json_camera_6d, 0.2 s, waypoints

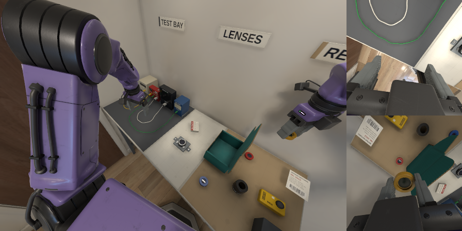R 406 60 403, 1 68 73, -99 12 -10, 42. L -192 -30 644, 0 68 73, 90 32 -30, 94. Base. Camera 657, 0 -68 -73
{"right": {"position": [0.406, 0.060, 0.403], "rotation": [0.153, 0.720, -0.677, -0.988, 0.118, -0.097], "gripper": 0.042}, "left": {"position": [-0.192, -0.030, 0.644], "rotation": [0.434, -0.659, 0.615, 0.901, 0.318, -0.296], "gripper": 0.094}, "base": [0.000, 0.000, 0.000]}

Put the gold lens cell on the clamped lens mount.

{"right": {"position": [0.326, 0.038, 0.424], "rotation": [-0.004, 0.729, -0.684, -1.000, -0.002, 0.003], "gripper": 0.030}, "left": {"position": [-0.193, -0.030, 0.644], "rotation": [0.434, -0.659, 0.615, 0.901, 0.317, -0.296], "gripper": 0.094}, "base": [0.000, 0.000, -0.001]}
